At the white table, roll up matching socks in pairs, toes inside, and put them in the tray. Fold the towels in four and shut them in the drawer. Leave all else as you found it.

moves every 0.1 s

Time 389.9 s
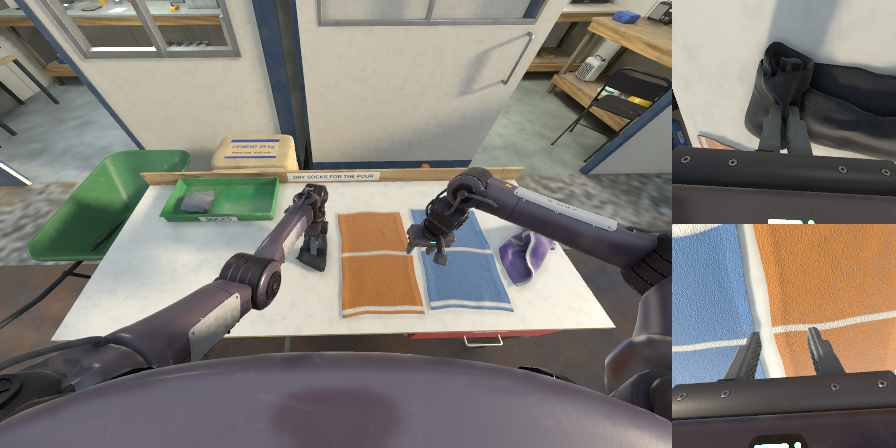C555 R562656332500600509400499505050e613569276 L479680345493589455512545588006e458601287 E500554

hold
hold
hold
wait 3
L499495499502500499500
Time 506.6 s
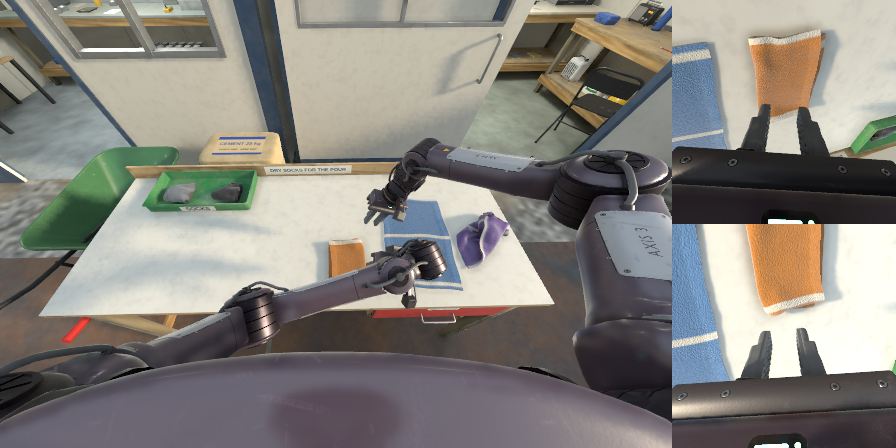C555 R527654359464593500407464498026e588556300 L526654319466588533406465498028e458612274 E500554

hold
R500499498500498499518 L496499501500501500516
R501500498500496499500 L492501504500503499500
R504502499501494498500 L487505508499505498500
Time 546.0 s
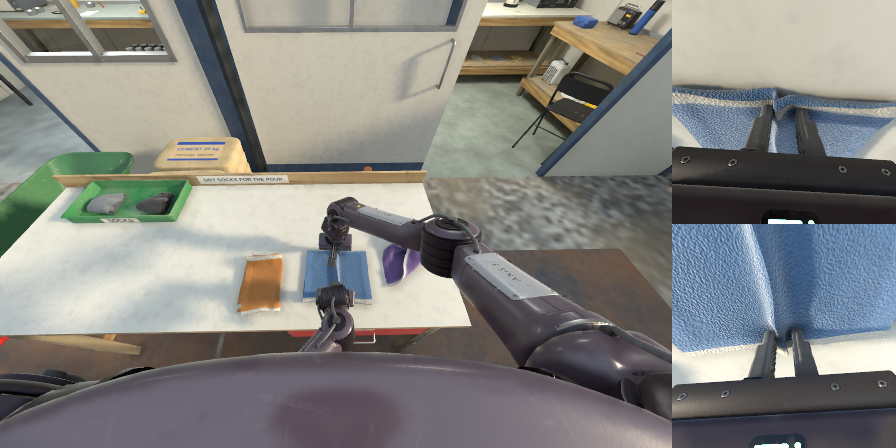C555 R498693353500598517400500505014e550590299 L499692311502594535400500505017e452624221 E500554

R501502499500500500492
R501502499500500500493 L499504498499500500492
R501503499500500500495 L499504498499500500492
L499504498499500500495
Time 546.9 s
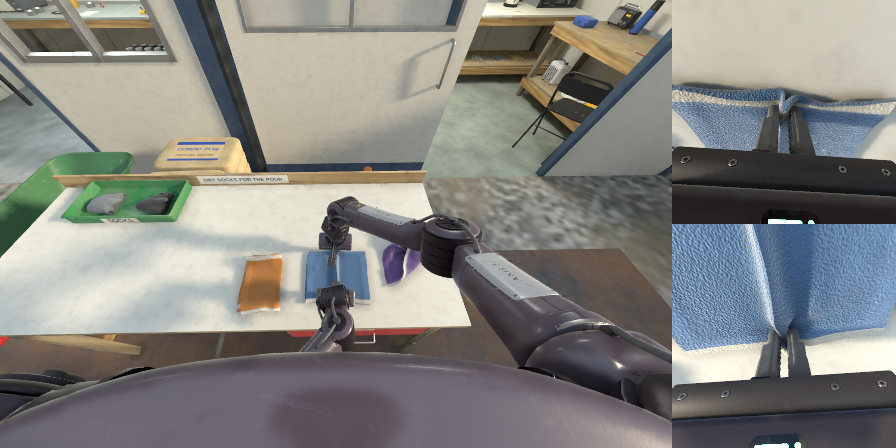C555 R498693353500599517400499505007e550589299 L499692311502594535400500505009e452624221 E500554

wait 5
R500502499
hold
hold
hold
R500498499 L499500498
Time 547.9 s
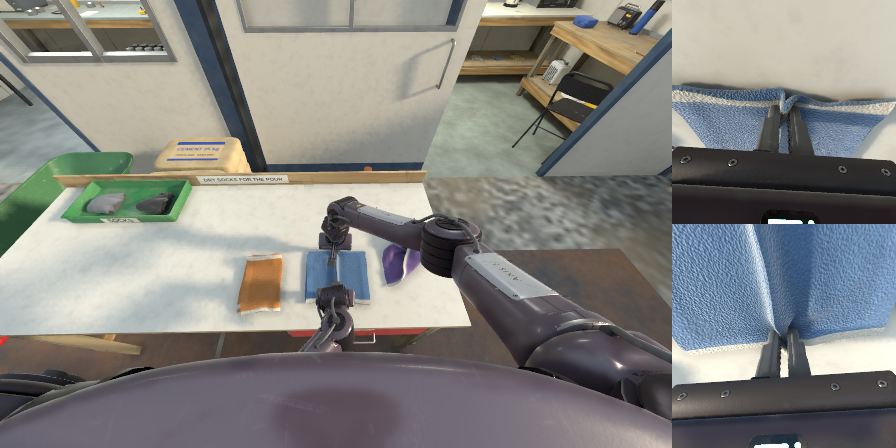C555 R498692353500599517400499505007e550589299 L499692311502594535400501505008e452624221 E500554

R500493499 L499495498
R501485499500501499500 L499487499499500501500
R501477499500501499490 L499479499
R498473499 L498474499
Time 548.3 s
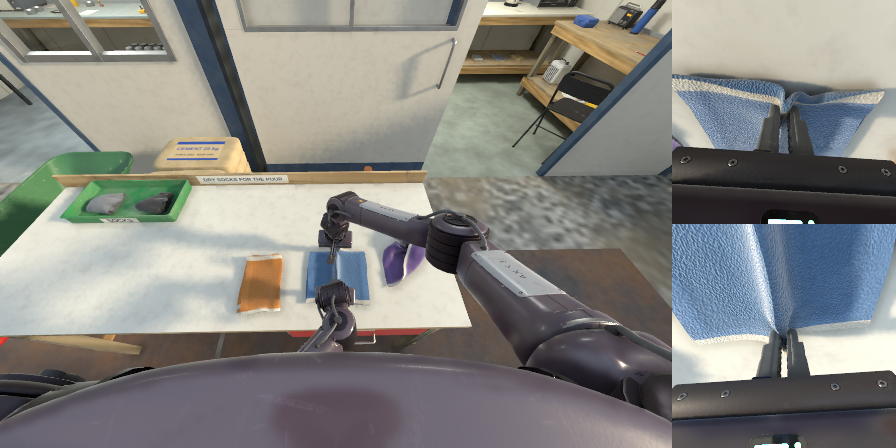C555 R498686352501599517400500505006e553587299 L498686310502594534400500505008e450624222 E500554

R497471499 L497473499
R495471499 L495473499
R493472500 L493473499
R492475499 L493474500e486502531
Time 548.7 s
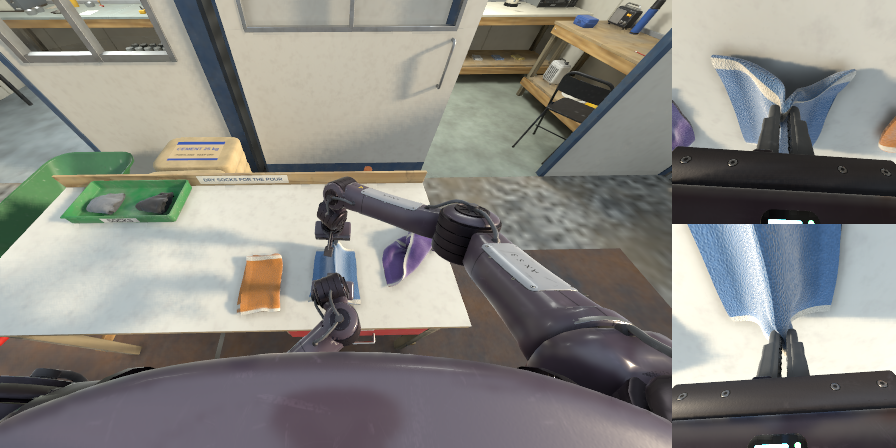C555 R496674352501599517400500505005e555583302 L496675310502594534400500505008e445626229 E500554

R491477499 L495475502500500499500e460498555
R489479500 L489479501499500500500e442491564
R483481500 L479482500e449485548
R479481499 L478482499e463486525
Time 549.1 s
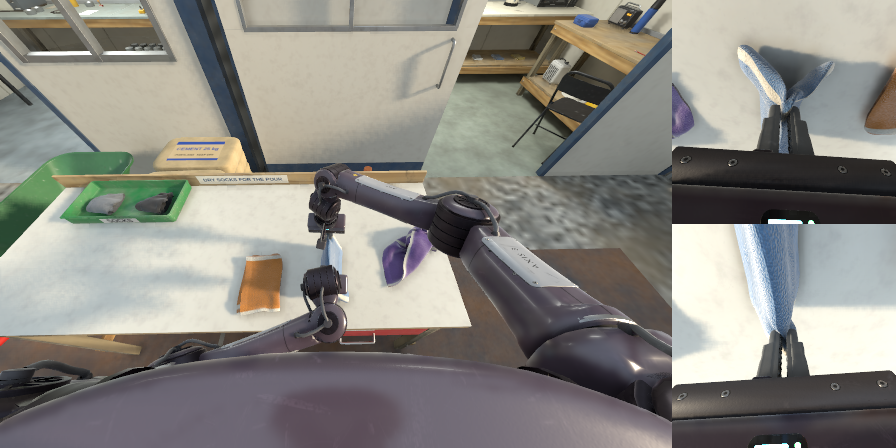C555 R491665352501599517400500505005e552580303 L491665310502594534400500505008e425622251 E500554

R478482498 L478482498e471489509
R478485499 L477485498e478493494
R476491500 L476491499e485499480
R475496500 L475496500e493504469
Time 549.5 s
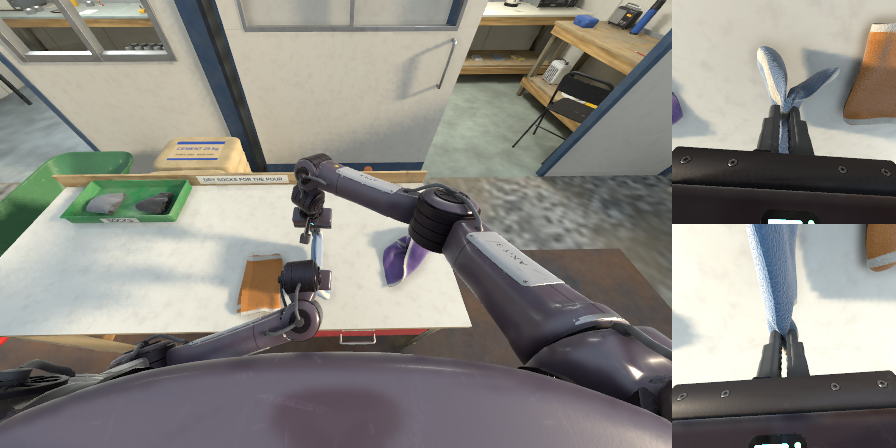C555 R481659353501599517400500505005e542576303 L481659311502594533400500505008e415619250 E500554

R474499501 L474499501e500505462
R474501501 L474501501e506505462
R478501500501500500500 L475501500e511505465
R488500499 L482501499
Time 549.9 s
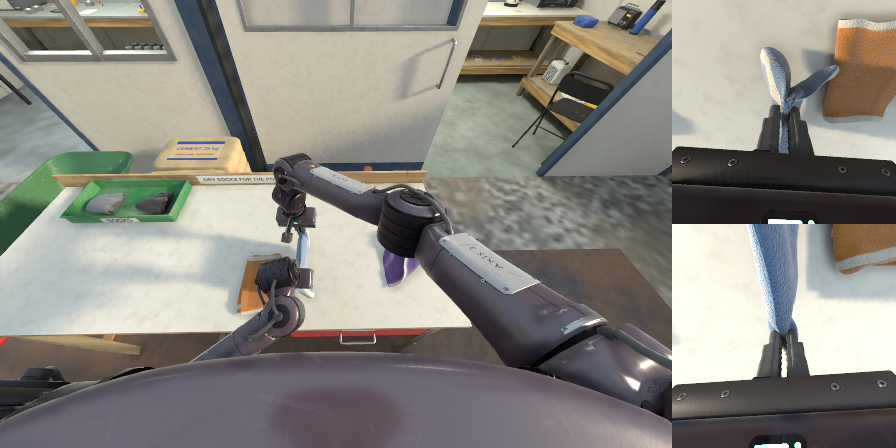C555 R469659354502599517400501505005e527574300 L469659311502594533400501505008e416621233 E500554

L493501499
hold
L502499500500500501500
hold
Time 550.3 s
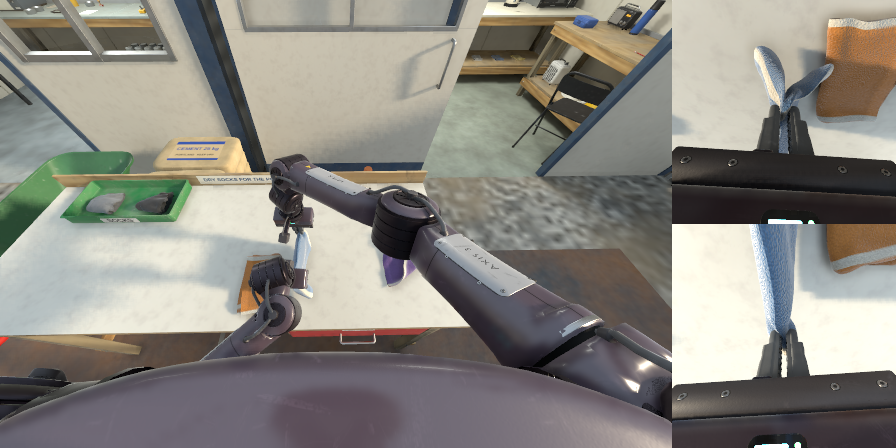C555 R468659354501598517400500505005e526573300 L467660312502594534400500505008e417622230 E500554

hold
hold
L502499498
R503499497 L503499497
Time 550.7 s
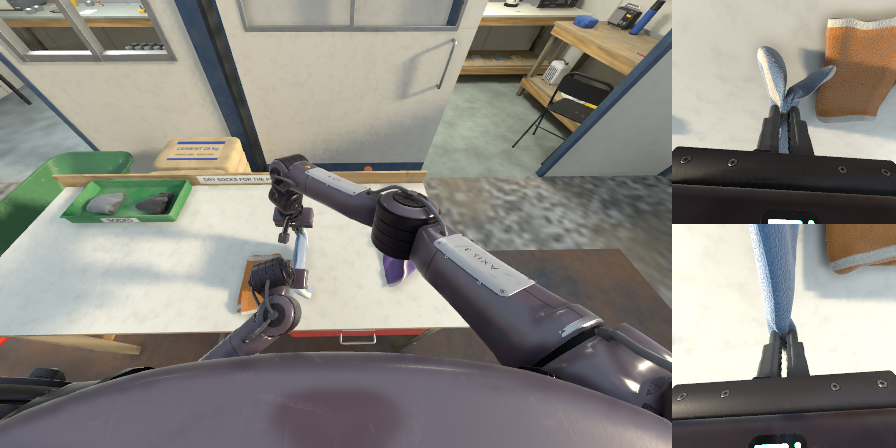C555 R468659354501598517400501505005e526573300 L467660312502594534400500505008e417622231 E500554

L502499498
hold
hold
hold
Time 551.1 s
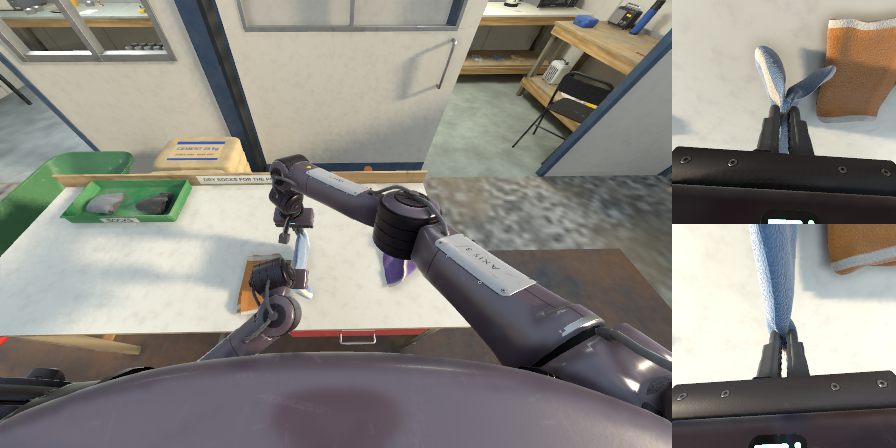C555 R469660353501598517400500505005e526574300 L467660311502594534400500505008e417621231 E500554

hold
R502498499
hold
hold
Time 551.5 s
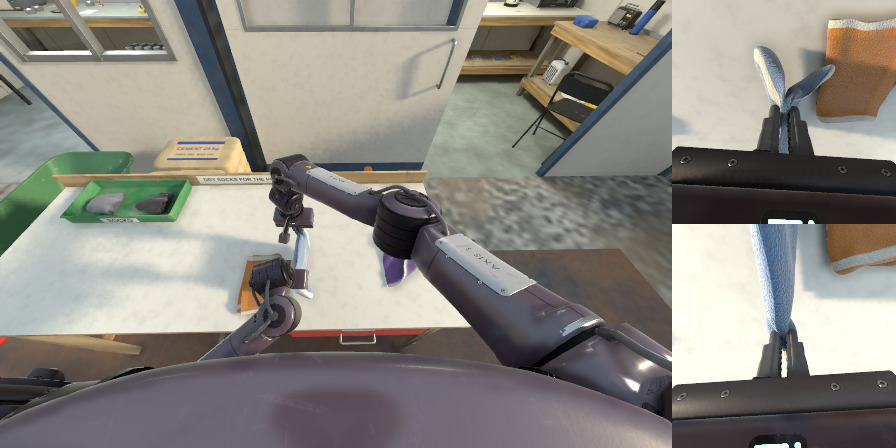C555 R469659353501598517400500505005e527574300 L467660311502594534400500505008e417621231 E500554

hold
hold
hold
hold
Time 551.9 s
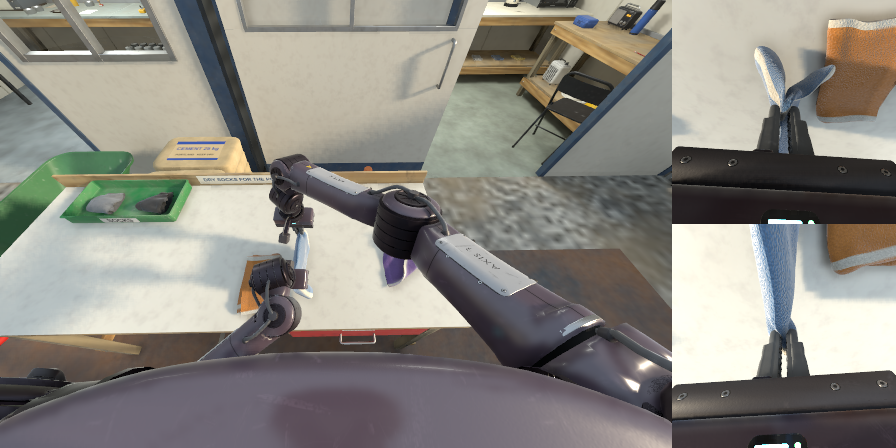C555 R469659353501598517400500505005e527574300 L467660311502594534400500505008e417621231 E500554

hold
hold
hold
hold
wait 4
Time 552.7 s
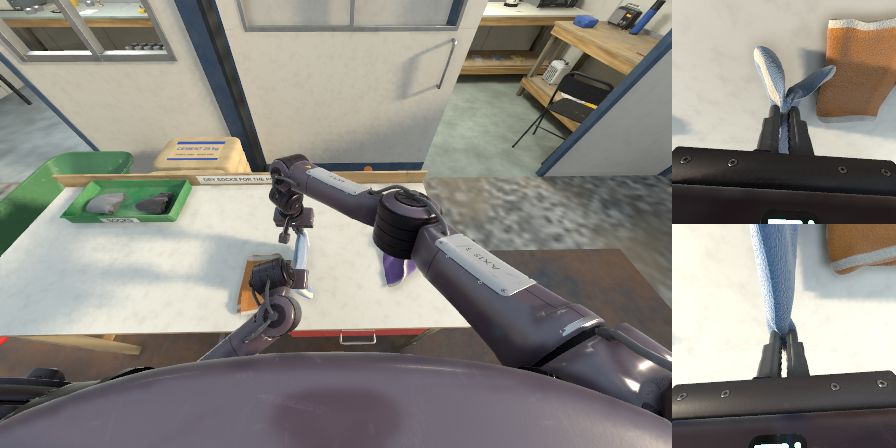C555 R469659353501598517400500505005e527574300 L467660311502594534400500505008e417621231 E500554

R504502498500500501500 L504501498500500502500
R506505498500500503500 L508504498500500503500
R510509499500500504500 L512509499500500504500
R513511499500500505500 L516511499500500505500
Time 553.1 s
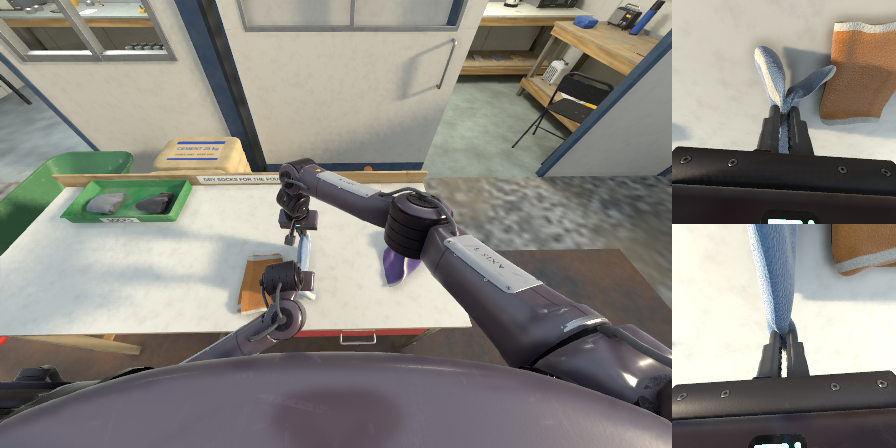C555 R472663353497598517400496505005e532576301 L471663311497594534400495505008e414620238 E500554

R515512498501500506500 L517511499501500505500
R516511498501500507500 L518511498501500505500
R517510498500500507500e531508502 L520510497500500506500
R518510498500500506500e529506501 L519509498500500506500
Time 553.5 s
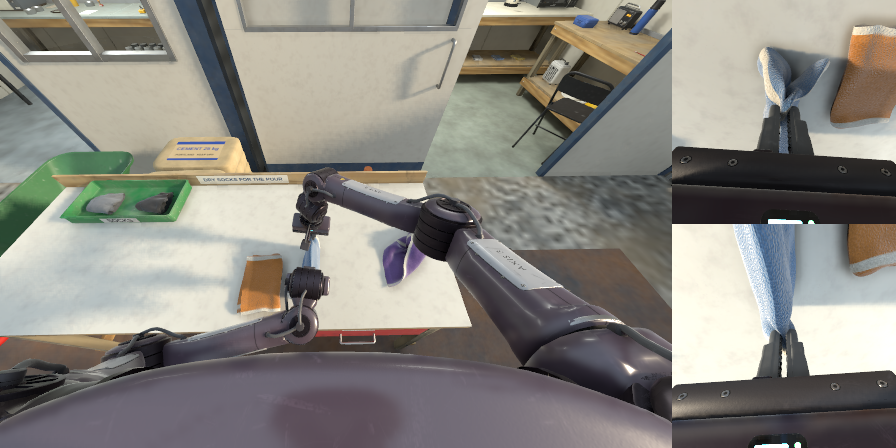C555 R478668353488598518401487505005e546581302 L478668311489593535401486504008e412617254 E500554

R519510498500500506500 L519509498500500505500e513497523
R519510498500500506500 L519510497500500505500
R518510498501500505500 L518510497500501506500
R518511498501500505500 L518511497500501506500
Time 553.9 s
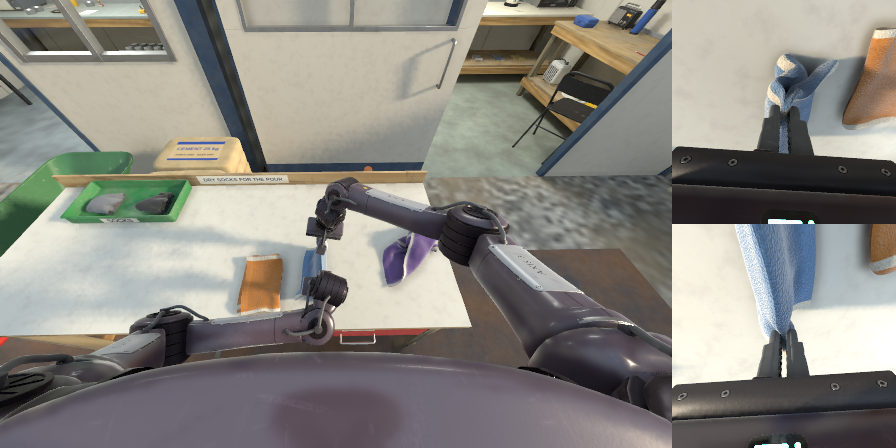C555 R486673352481596519402479505005e558584301 L486673310481592535403478505007e418616264 E500554

R517512498500500505500 L517512497500500505500
R517512498500500505500 L517512497500500504500
R517512498501500505500 L517512498500500504500
R517512498501500506500 L517512498500500505500
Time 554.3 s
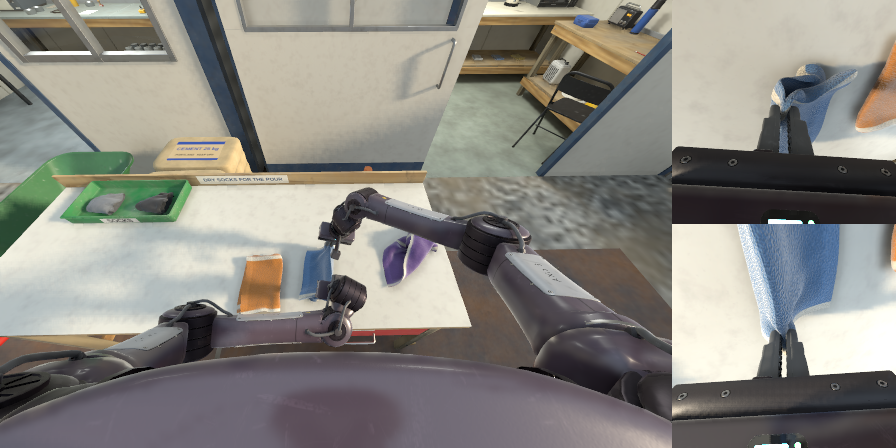C555 R493679352473595519404472505005e568588298 L494679310475590535404472505007e428617268 E500554

R517512498500500505500 L517512498500500505500
R517513499500500505500 L516512498500500505500
R516513499501500505500 L516512497500500505500
R516512498501500505500 L516511497500500504500
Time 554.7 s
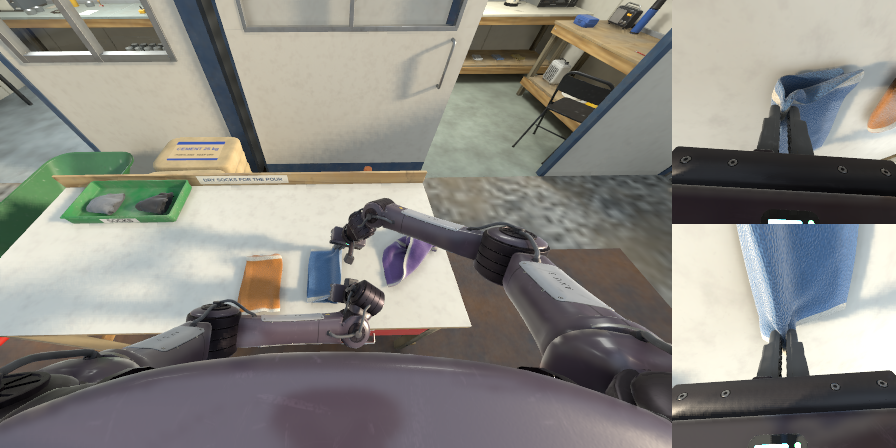C555 R500685352466592519406465505005e576591294 L501685310468588535407465504007e439618268 E500554

R516511498500500505500 L516511498500501504500
R515510498500500504500 L515511498501500504500
R512508499501500503500 L512509498501500504500
R508506499501500503500 L508505498
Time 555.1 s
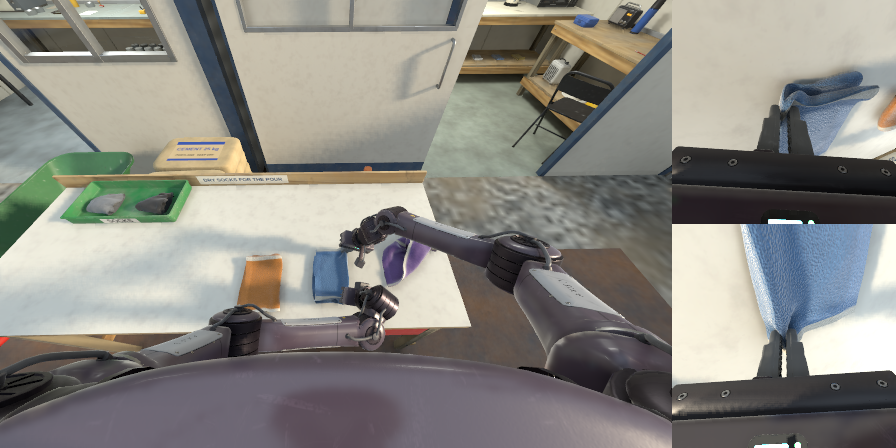C555 R506689351461590520409460505005e580593290 L507689309463586536409459504007e449618266 E500554

L503502499
hold
R499500499 L499500499
hold
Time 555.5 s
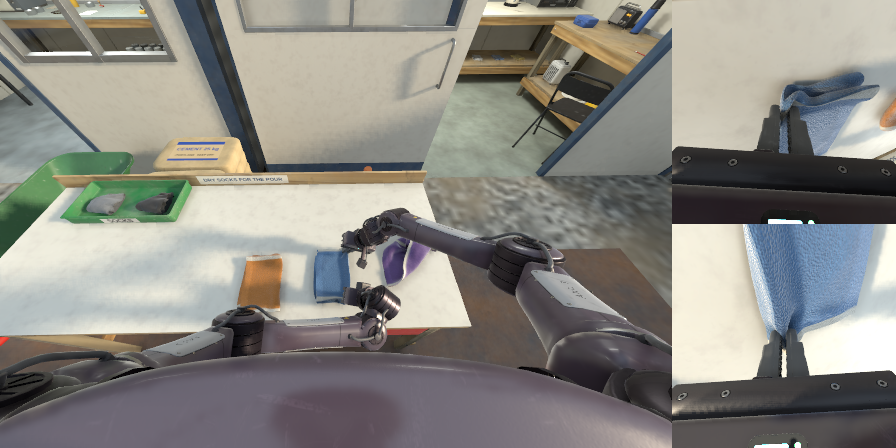C555 R507690352460590520409459505005e582593290 L508690309463586536409459504007e451619266 E500554

R500500499500500499521 L499500499500500500520
R500499500 L500499499
R500498500499499500500 L501498500
hold
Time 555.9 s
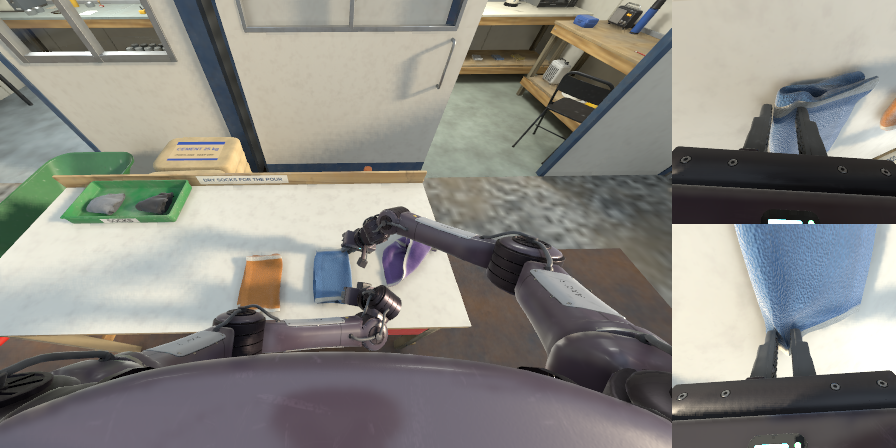C555 R508689352461590518409459505021e581593290 L508690309463586536409459504027e451618266 E500554

hold
R499498499 L499498499
hold
hold
hold
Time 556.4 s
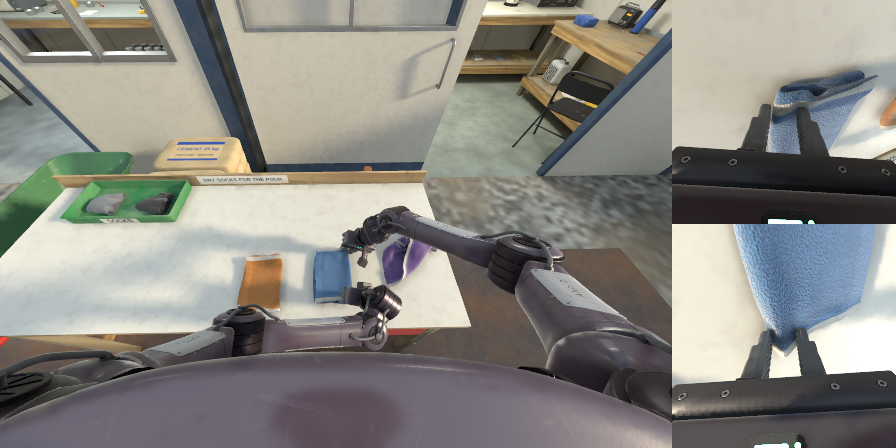C555 R508689352461590518409459504026e581593290 L508689309463586536409459504027e451618266 E500554

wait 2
R498500500 L498500500
R497500500 L497500500
Re497497504
hold
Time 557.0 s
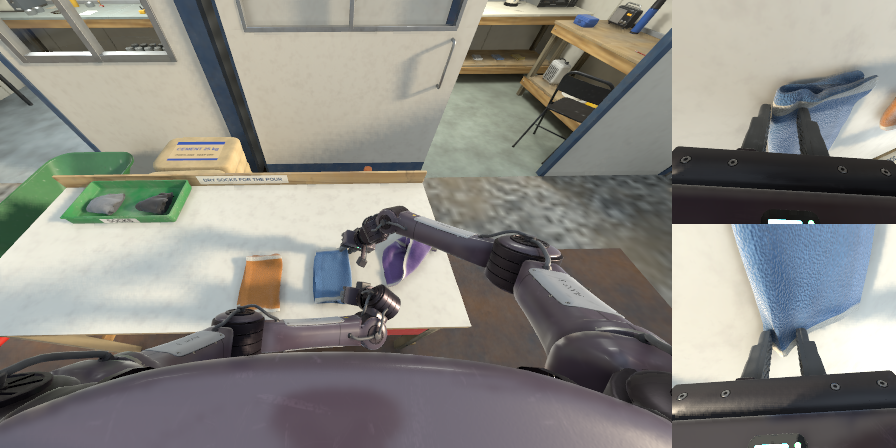C555 R507689352461590518409459504026e580592291 L507689310463586536409459504027e451618266 E500554

hold
R501497498500500499500 L501496499
R503494498 L503493498500500499500
R505489498501500498500 L505489498500501498500
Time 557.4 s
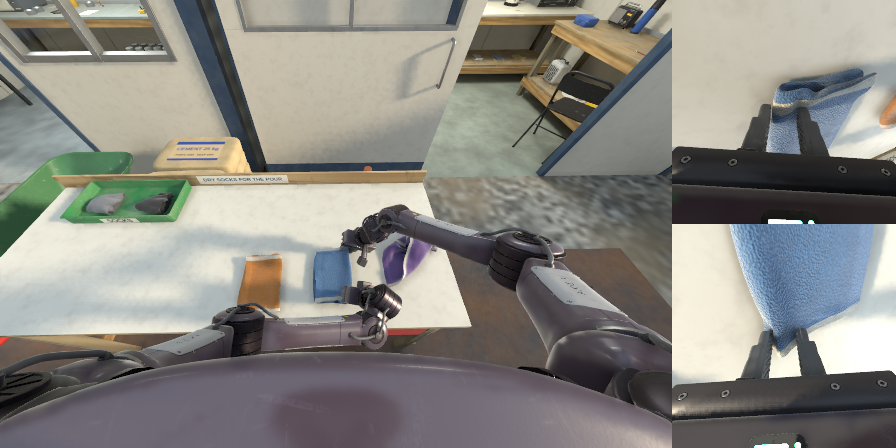C555 R507688352461590518408460504026e582591291 L508688310464586536409459504027e451618267 E500554

R507485498501500497500 L507486498500501497500
R508483498500501496500 L507483498500500496500
R506481498500501494500 L505481499499500495500
R503479497499500492500 L501479499499500492500
